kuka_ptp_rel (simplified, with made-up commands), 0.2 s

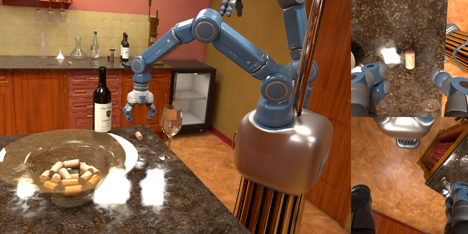R joints -38 21 22 68 -19 109 -34, 307 44 544, 0 0 -100, 0 100 0, 115, tips 0 -72 116, 15 70 117, -15 70 117. L joints 21 41 0 85 -25 49 49, 510 376 100, 0 0 -100, -58 -81 0, 61, tips 0 42 116, 15 -41 117, -15 -41 117. Torso joints 431. Camera -326 1396 576, 51 -79 -33, -82 -57 9

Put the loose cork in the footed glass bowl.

L: PTP_REL {A1 0.67, A2 2.21, A3 -0.43, A4 0.29, A5 -0.56, A6 -2.65, A7 -0.72}
L: GRIP(40.4)
L: SET_thumb({thumb_x 0.0, thumb_y -3.4, thumb_z 0.1})
L: SET_index({index_x 0.0, index_y 3.0, index_z 0.1})
L: SET_middle({middle_x 0.0, middle_y 3.0, middle_z 0.1})
